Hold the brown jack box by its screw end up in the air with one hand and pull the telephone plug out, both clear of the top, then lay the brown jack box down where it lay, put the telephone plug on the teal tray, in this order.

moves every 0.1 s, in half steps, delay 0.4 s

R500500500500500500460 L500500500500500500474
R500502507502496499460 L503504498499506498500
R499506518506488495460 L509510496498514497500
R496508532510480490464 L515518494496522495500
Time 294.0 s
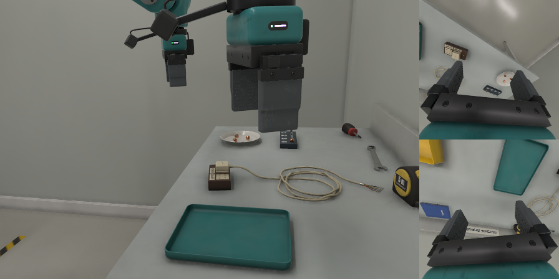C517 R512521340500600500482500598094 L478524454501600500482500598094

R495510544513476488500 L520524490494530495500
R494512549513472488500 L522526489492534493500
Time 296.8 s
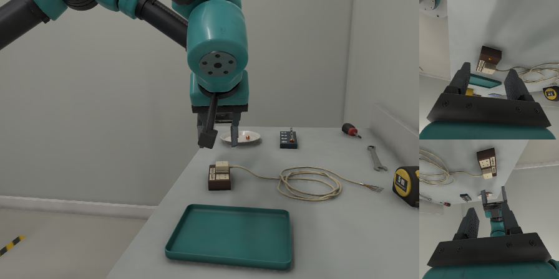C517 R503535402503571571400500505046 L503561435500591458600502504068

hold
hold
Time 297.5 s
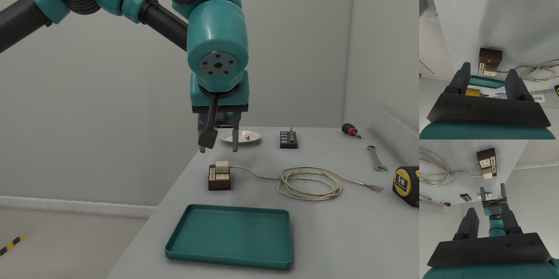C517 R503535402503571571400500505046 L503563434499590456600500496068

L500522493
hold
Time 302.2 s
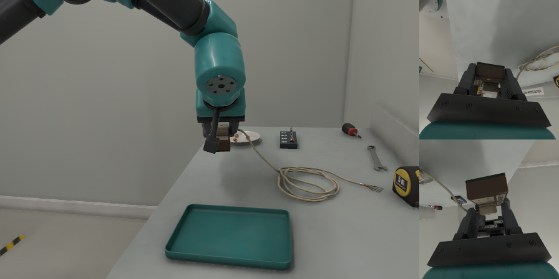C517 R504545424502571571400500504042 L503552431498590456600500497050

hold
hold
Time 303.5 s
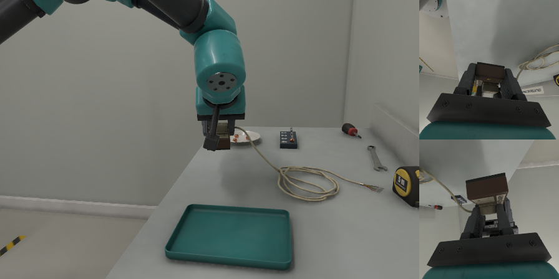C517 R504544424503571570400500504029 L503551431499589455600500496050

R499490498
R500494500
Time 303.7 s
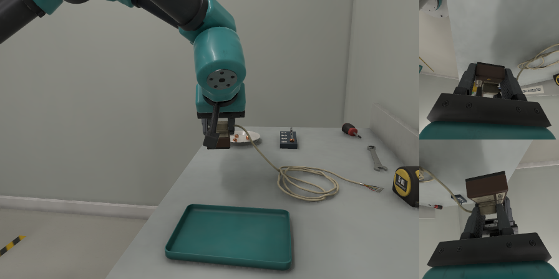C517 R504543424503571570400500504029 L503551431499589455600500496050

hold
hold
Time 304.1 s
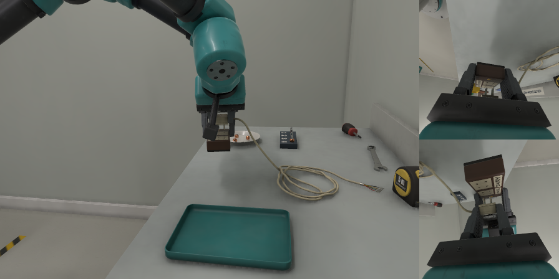C517 R504539424502571571400500504029 L503552430498590456600500497050

R499498454500490500500 L500532500
R498500430500486500500 L500548500
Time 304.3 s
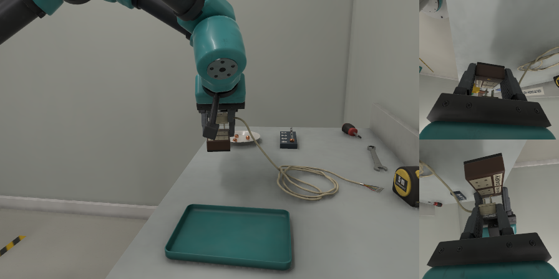C517 R504539424502571571400500504029 L503552431498590456600500497050

R496506414500482500500 L500558500
R502516404500480500500 L499562498
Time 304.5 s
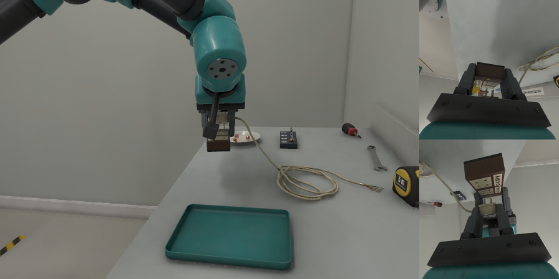C517 R504539424502571571400500503029 L503552431499590456600500497050

R504528403498478501500 L499562498
R505534405498478501500 L500548500
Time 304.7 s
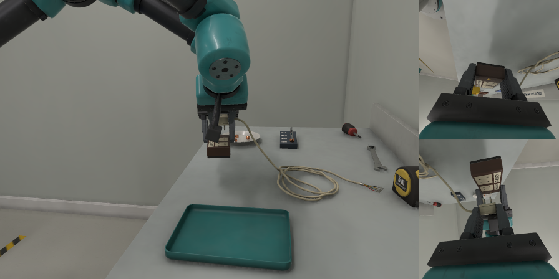C517 R504538417499571571400500499029 L503557431498590456600500497050

R506536404500480500500 L498534501
R506536404500480500500 L501520502
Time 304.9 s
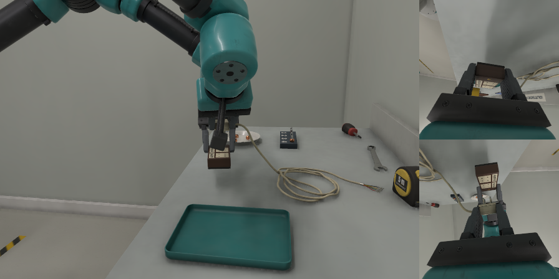C517 R503539407494570571400500492029 L503564430498590456600500497050

R506536406500478500500 L500512500
R504544413500478500500
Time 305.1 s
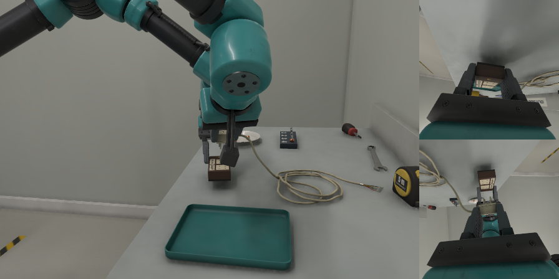C517 R504543397488571570401500483029 L503570430498590456600500497050

R503550426500480500500
R503548456500484500500
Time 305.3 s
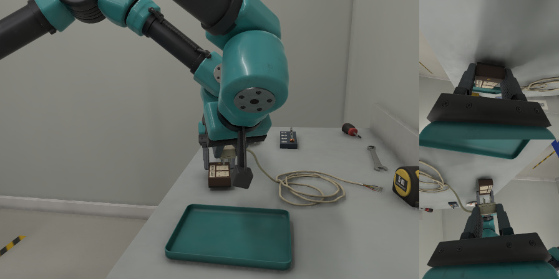C517 R505547386483571569403500476029 L503573431498590456600500497050

R501540484500488500500
R499524498
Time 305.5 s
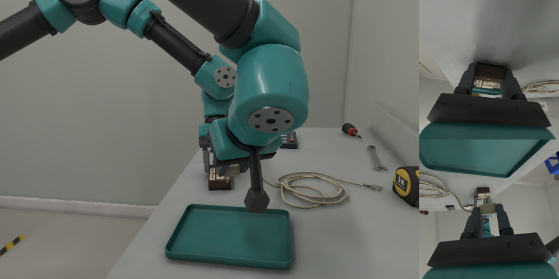C517 R505551376477571567405500468029 L503574430499590456600500497050

hold
hold
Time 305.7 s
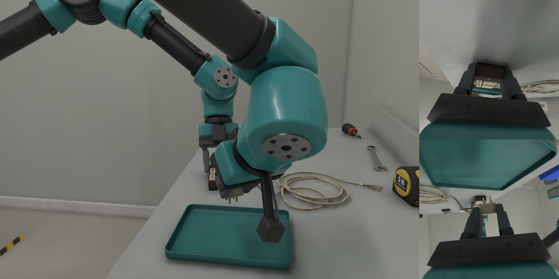C517 R506557368472570565408500461029 L503574430498590456600500497050

hold
R500504500 L500500500500500500522
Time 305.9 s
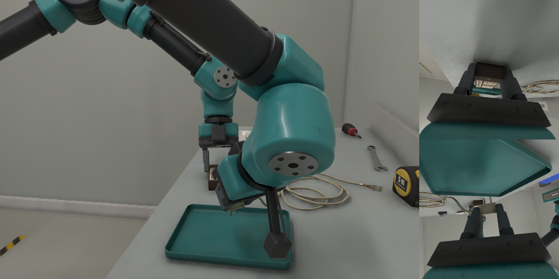C517 R505560367470570564410500457029 L503574430498590456600500497050

R500512500
R500518500
R500522500 L500498500
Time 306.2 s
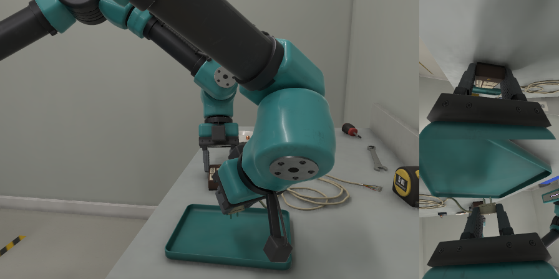C517 R506561367470570564410500457029 L503574430498590456600500497050

R500524500 L501486504
R500520500 L500470507
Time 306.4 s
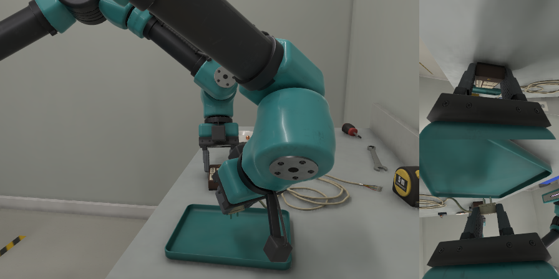C517 R506561367470571564410500457029 L503574430498590456600500497053

R500516500 L499454513
R500514500 L496442518
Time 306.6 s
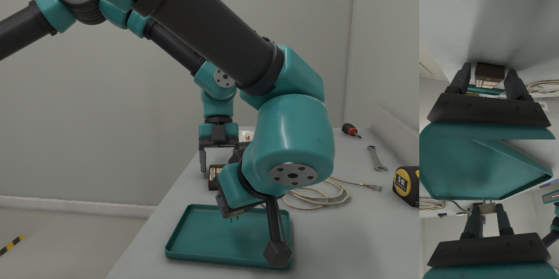C517 R506563367470570564409500457029 L503574430498590456600500497071

R500512500 L486428528
R500508500 L475426533
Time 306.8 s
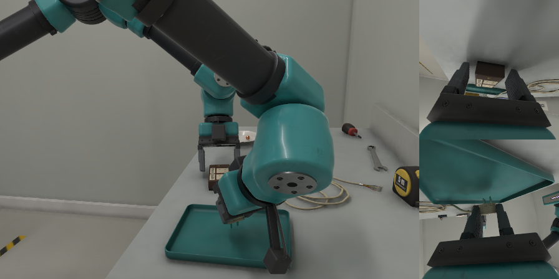C517 R505566367470570564410500457029 L503573431498590456600500497072

L474438529
L479454523
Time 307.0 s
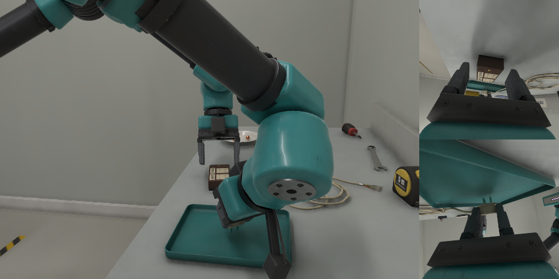C517 R506568367470570564410500457029 L503568432498590456600500497072

L487476512
hold
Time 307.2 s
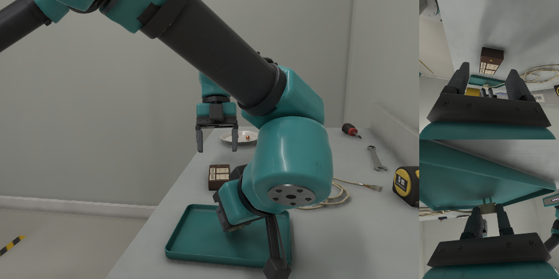C517 R506569367470570564409500457029 L501560435499590456600500497072

hold
hold
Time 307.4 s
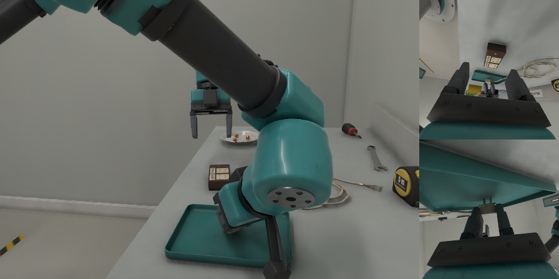C517 R506569367470570564409500457029 L498553438499590456600500497072

R500500500500500500537
hold
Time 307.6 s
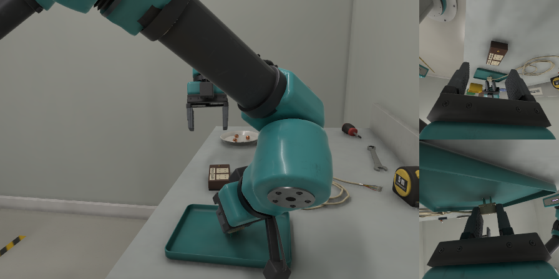C517 R505569367470570564409500458029 L497550440499590456600500497072

hold
hold
hold
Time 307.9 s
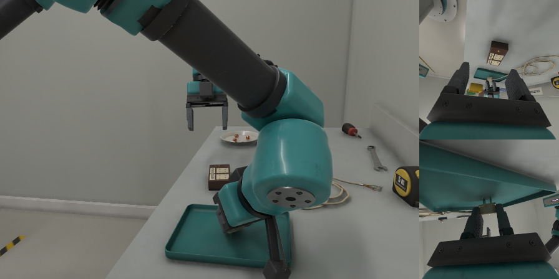C517 R505569367470571564409500458029 L496550440498590456600500497072

hold
hold
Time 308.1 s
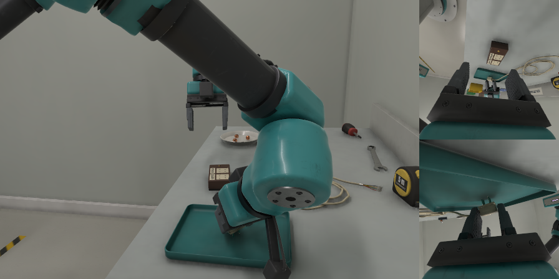C517 R505569367470571564409500458038 L497550440498590456600500497072

hold
hold
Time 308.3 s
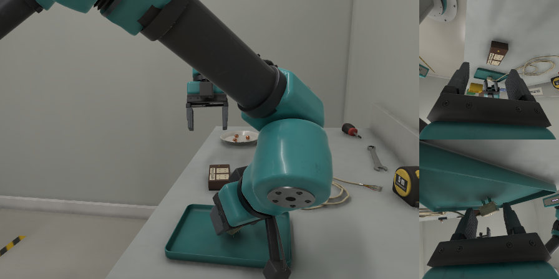C517 R505569367470571564409500458056 L497550440498590456600500497072

hold
hold
